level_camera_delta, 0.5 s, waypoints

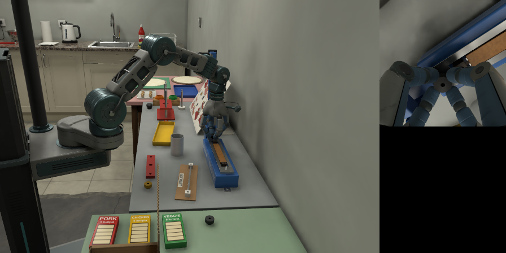R 122 522 1176, 0 100 0, -96 0 -28, 22, tips 0 -21 157, 21 0 157, 0 20 157, -20 0 157. Base. Camera 608, 1 39 92, 100 -3 0

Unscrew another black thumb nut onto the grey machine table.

R500496500500541500506t500496500i504500499m500504499r496500500 B500500500
